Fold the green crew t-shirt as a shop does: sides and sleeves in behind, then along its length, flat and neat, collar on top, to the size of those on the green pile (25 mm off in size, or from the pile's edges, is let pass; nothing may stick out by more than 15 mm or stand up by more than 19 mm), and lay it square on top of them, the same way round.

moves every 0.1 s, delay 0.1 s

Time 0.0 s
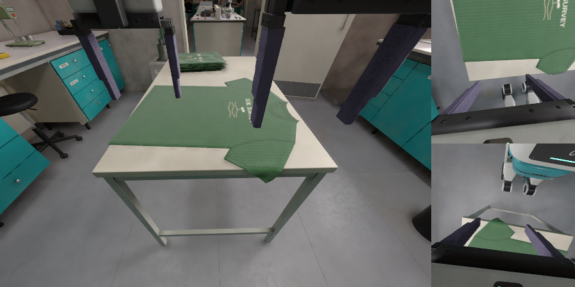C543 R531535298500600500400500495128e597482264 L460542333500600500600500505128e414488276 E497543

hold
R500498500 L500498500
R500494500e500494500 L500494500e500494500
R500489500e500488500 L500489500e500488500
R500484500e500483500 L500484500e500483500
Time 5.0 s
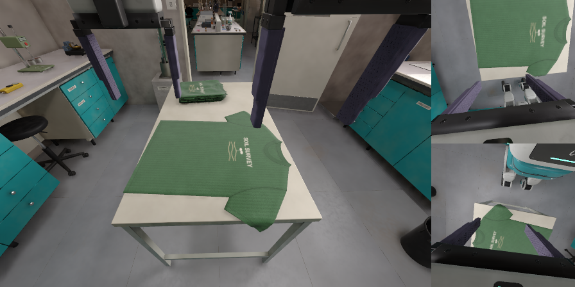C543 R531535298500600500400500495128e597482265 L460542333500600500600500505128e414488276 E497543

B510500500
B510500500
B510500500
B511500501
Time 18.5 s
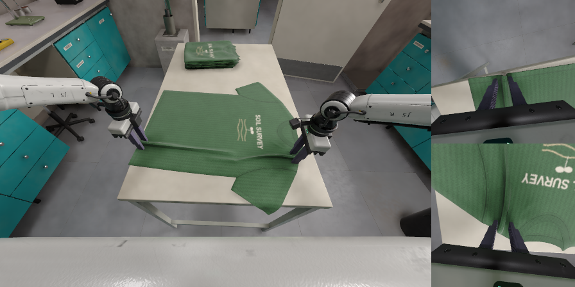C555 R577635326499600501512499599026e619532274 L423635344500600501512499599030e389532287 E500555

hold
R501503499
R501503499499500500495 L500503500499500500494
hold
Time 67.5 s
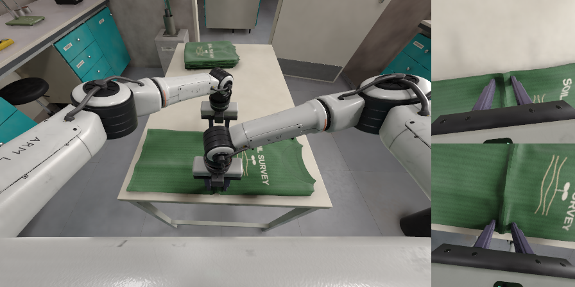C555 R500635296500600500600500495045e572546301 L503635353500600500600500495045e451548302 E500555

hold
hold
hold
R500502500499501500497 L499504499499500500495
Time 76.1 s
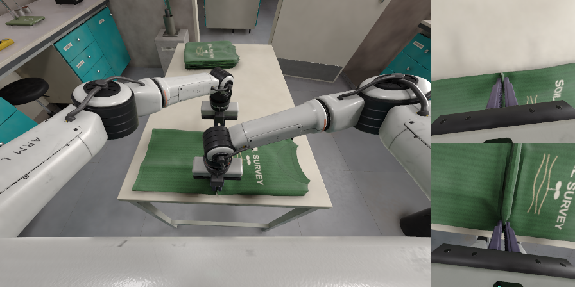C555 R500635296500600500600500496009e572546301 L503635353500600500600500495008e452548302 E500555

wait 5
R500501500 L499502500
R500499500 L499500500
R500495500 L498496500
R500491500 L498492500
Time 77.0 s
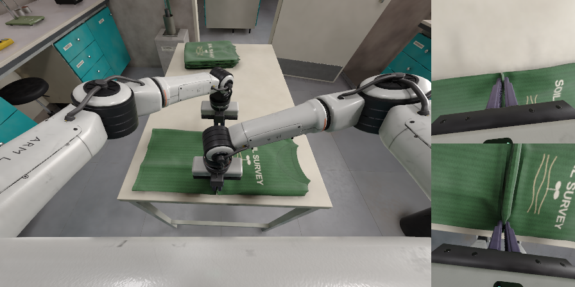C555 R500634296500600500600500495008e572545301 L503634353500600499600500495008e451548302 E500555

R499488500 L498488500
R499486500 L499486500
R499484500 L499483500
R498481500 L498481500
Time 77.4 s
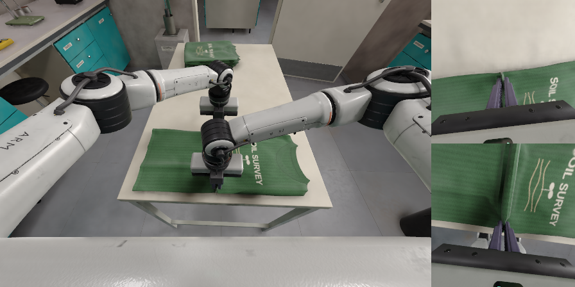C555 R499628296500600500600500495008e572542301 L502628353500600500600500495008e449544303 E500555

R498480500 L498479500
R498479500 L498479500
R498478500 L498479500
R498479500 L497478500
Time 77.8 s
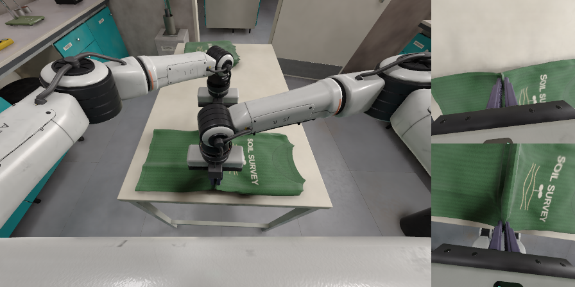C555 R499619296500600500600500495008e572538302 L501620353500600500600500495008e447540304 E500555

R497479500 L497478500
R497478500 L498478500
R497478500 L498479500
R498479500 L497479500
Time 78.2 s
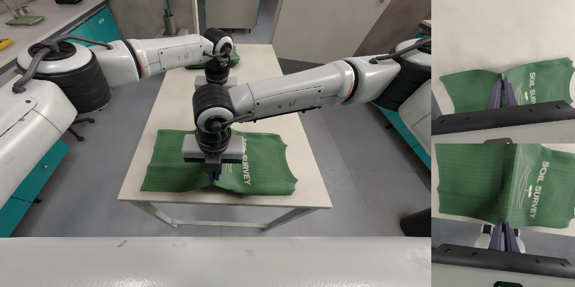C555 R498610296500600500600500495008e572533302 L500610353500600500600500495008e444535304 E500555

R497479500499501500500 L497479500
R497479499 L497478500
R497479500 L497478500
R497479500 L497478500
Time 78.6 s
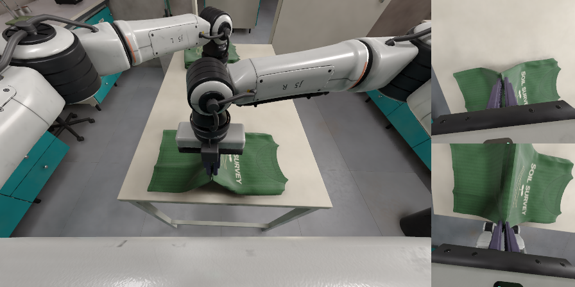C555 R496599296500600499600500494008e571527302 L499599353500600500600500495008e442528304 E500555

R497478500 L497479500
R497478500 L497478500
R497478500 L497478500
R497479500 L497478500
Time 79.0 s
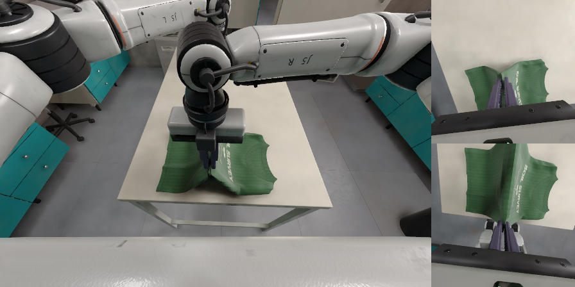C555 R495589296500600499600500495008e570522301 L497589353500600500600500495008e441524304 E500555

R497479500 L497479500
R497479500 L497479500
R497478500 L496479500
R496478499 L496478500
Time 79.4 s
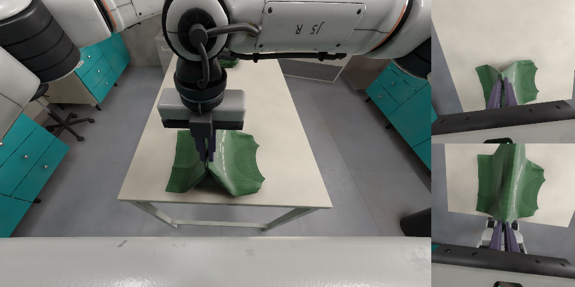C555 R493579296500600499600500494008e568517301 L496580353500600499600500495008e441519303 E500555

R496479500 L497478499
R496479500 L497478499
R496478499 L496479500
R496478499 L496479499
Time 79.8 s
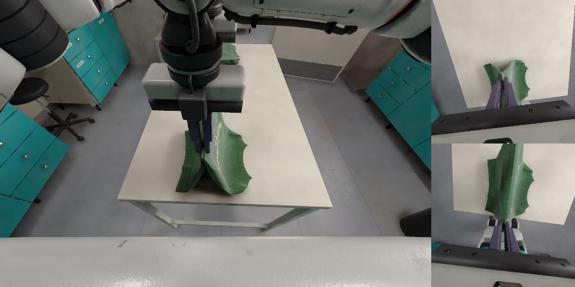C555 R492570296500600499600500494008e566512300 L494570353500600499600500495008e441514302 E500555

R496479499 L496478499
R496479500 L496478499
R496478500 L496478499
R496479499e494485495 L496479499
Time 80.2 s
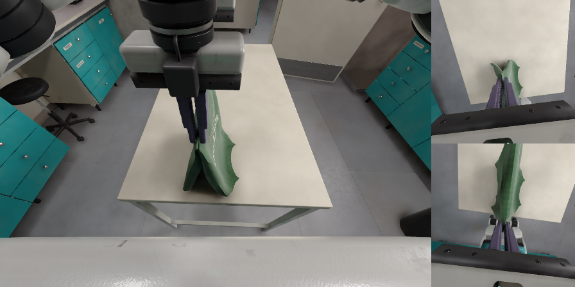C555 R490560296500600499600500494008e563507298 L492560352500600499600500495008e441510300 E500555

R496480499e496480492 L496480499
R496481500e497478491 L496481499
R496482500e496484493 L496482500
R497485499 L497485500
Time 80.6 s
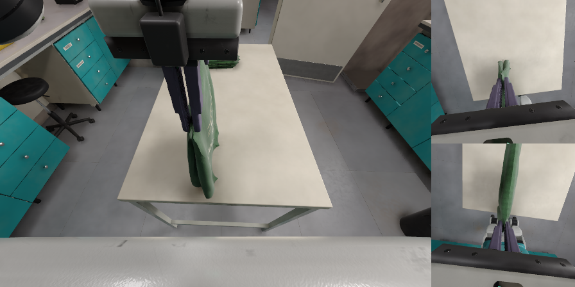C555 R488551296500600499600500494008e562499295 L491552352500600499600500495008e443506299 E500555

R498488499 L498488499
R498490500 L498490499
R498493500 L499493500
R498495500e499492495 L499495500
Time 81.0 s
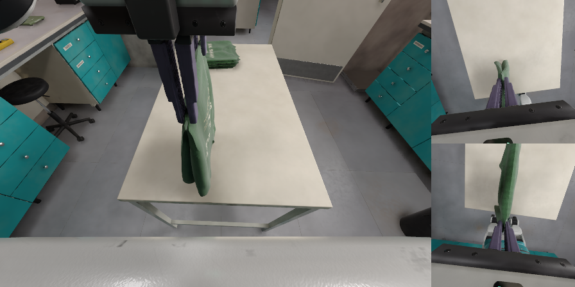C555 R487547295500600499600500495008e560497294 L490547352500600499600500495008e444504298 E500555

R499497500
hold
hold
hold
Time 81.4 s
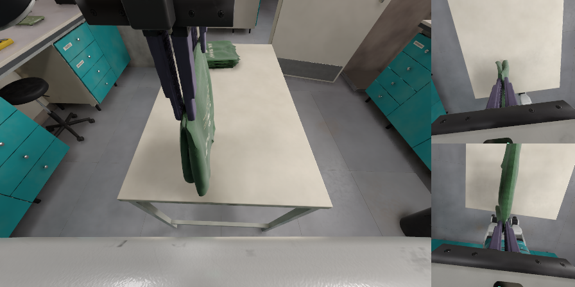C555 R487546295500600499600500494008e560495293 L490546352500600499600500495008e444503298 E500555

hold
hold
hold
hold
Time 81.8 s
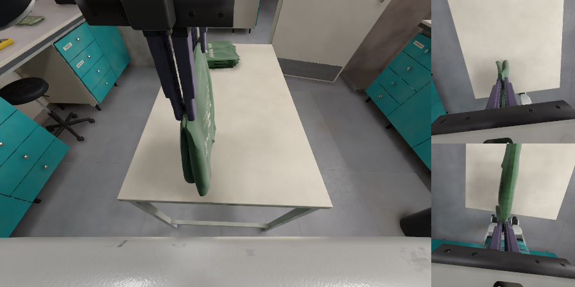C555 R487546295500600499600500494008e560495293 L490546352500600499600500495008e444503298 E500555

hold
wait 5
R501499500501498500500 L499498501501499500500
R502499499501497500500 L499497501501497499500
R503499499501497499500 L498497500501497499500
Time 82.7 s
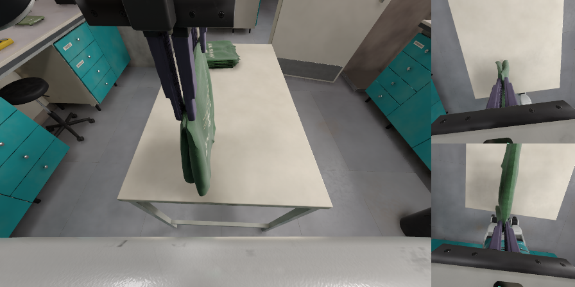C555 R487546295500600500600500496008e560495293 L489546352500600500600500496008e443503298 E500555

R504498500501497499500 L497498500500497499500
R505497501500496499500e504496498 L496498501500495499500
R507497501500494499500e505494497 L496498501500494499500
R508497501500493498500e505494496 L495497500500494499500
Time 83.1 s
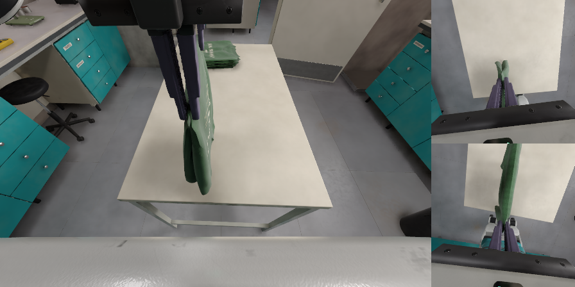C555 R489545296502600501600498502008e562494292 L488545353502600501600498503008e441503298 E500555

R509497501500493498500e505494496 L494496500500493498500
R510496502500492498500e506496497 L494496500500491498500
R511495503500490498500e506493495 L493496500500490498500
R512495503500489497500e507490493 L493495500500490497500
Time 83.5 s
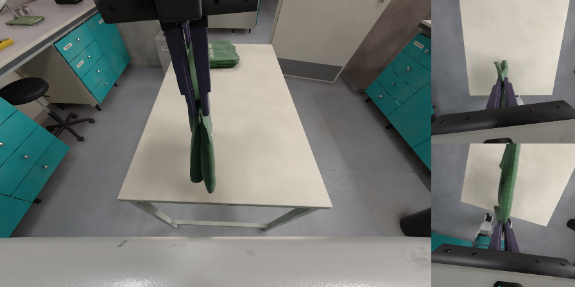C555 R493544296504600501599496514008e565491290 L485544353504600501599496515008e437502298 E500555

R513495504501489497500e507488491 L492494499501489497500
R514495505501488497500e508489491 L491495498501488497500
R515495506501488497500e508493494 L491495498501487496500
R515495507501488497500e507493494 L491495499501487496500
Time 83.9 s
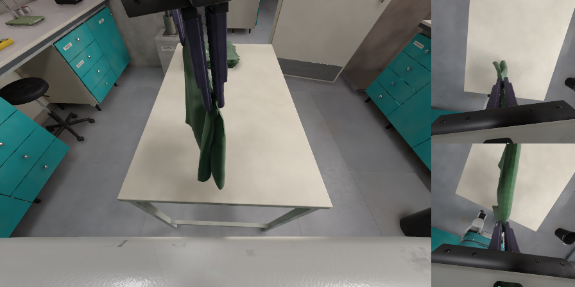C555 R499542298508600503595492529008e567487287 L482542352508600503595492529008e431502297 E500555

R514495508502487496500e507492492 L491495499501487497500
R514494509502487496500e507494494 L492495497501487497500
R514494509502488497500e508494494 L492495496502488497500
R514496510502488497500e508493492 L492495497502488497500
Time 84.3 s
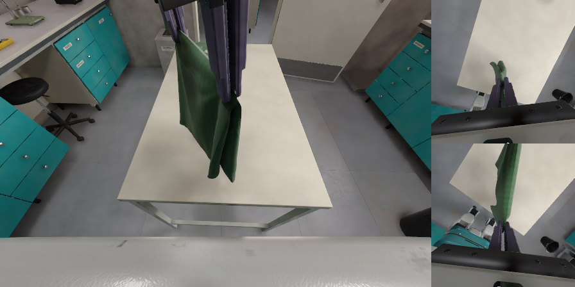C555 R506539302512599507586486549008e571484284 L478540351512599508586486550008e421501295 E500555

R513496510502487497500e507495493 L493496496502487497500
R513495511502487497500e508495493 L494496495502487497500
R513496512503487497500e508493492 L494495495502487497500
R512496512503487497500e508496494 L494495495502487497500
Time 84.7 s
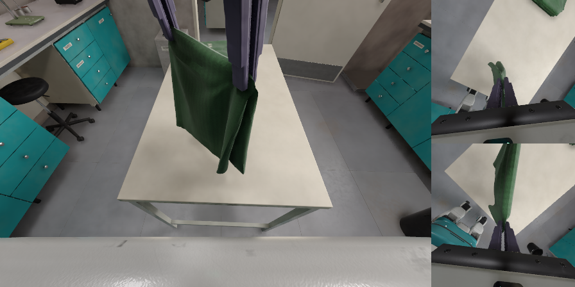C555 R512537307515598513574480564008e575481280 L475537349515598514574480565008e413500292 E500555

R512496513503488497500 L494496495502488497500
R511496514503488497500 L494497495503488497500e486494491
R511496514503487497500 L495497495503487497500e486494490
R511496514504487497500 L496496494503487497500
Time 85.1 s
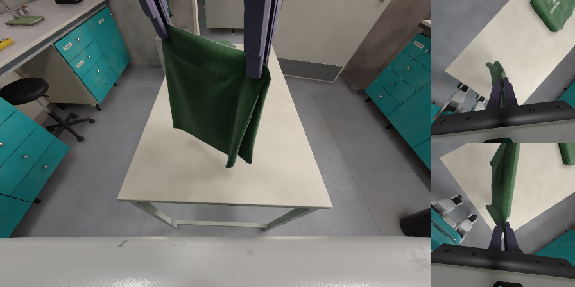C555 R517536313516597520559474576008e579482280 L472536347516596521559474576008e407498288 E500555

R510496516504487498500 L497496494503487498500
R509497517504488498500 L497496495504487498500
R509497517504488498500 L498497495504488498500
R508496517504487498500 L498497494503488498500
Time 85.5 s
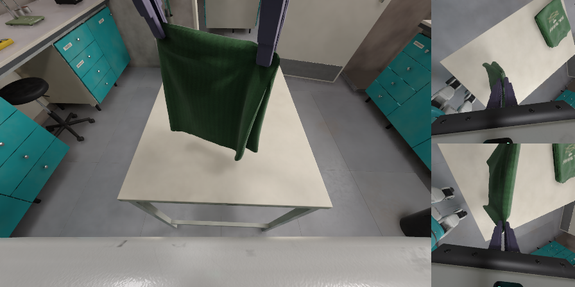C555 R522534320514595529542468585008e584484280 L471534345514595530542467585007e402497285 E500555

R508496517504487498500 L499497494504487498500
R507497517504488498500 L500497495504488499500
R506498517505489499500 L500497495504489499500
R506498516505489499500 L500498496504489499500
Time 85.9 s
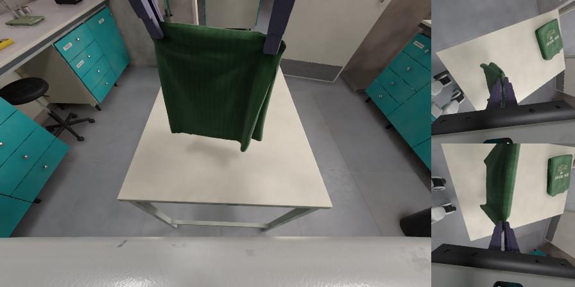C555 R525533326511593536526462589008e587486280 L470533343511593536526462589007e401495283 E500555

R505497515504490499500 L501498496503490499500
R503498513503491500500 L502498496503491499500
R503498512503492500500 L501498497503492500500
R503498510503494499500 L501499497502493500500
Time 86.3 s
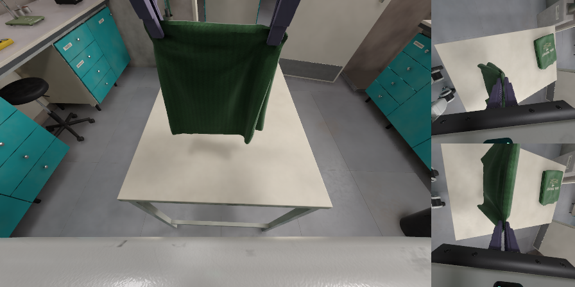C555 R527532334505590543511457589008e593490279 L471532341505590544510456589007e402492282 E500555

R502498509503495500500 L501499497502494500500
R502499508502495500500 L501498498502495500500
R502500506501496500500 L501499498502496500500
R501500504501497500500
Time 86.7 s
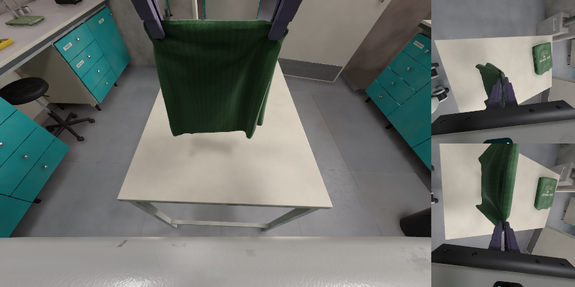C555 R528532338502589546503453588008e595492279 L471532340501588547503453588007e403491281 E500555

R500499503501498500500 L500500499500498500500
hold
hold
hold
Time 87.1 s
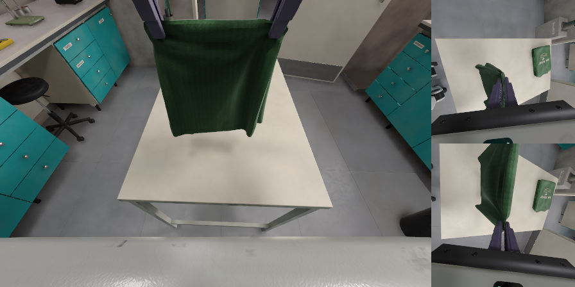C555 R528531339501588547501453588008e595492279 L471532339500588547501453588007e403491281 E500555

hold
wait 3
B499500501
B491500510
L500499500 B477499527
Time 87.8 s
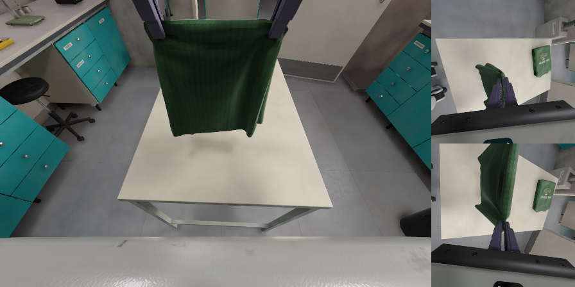C555 R528531339501588547502453588008e595492279 L471532339500588547501453588007e404491282 E500555

R498498497 L499498497501500499500 B462499544
R497497496501499500500 L498497495 B452498554
B448497558
B451497555
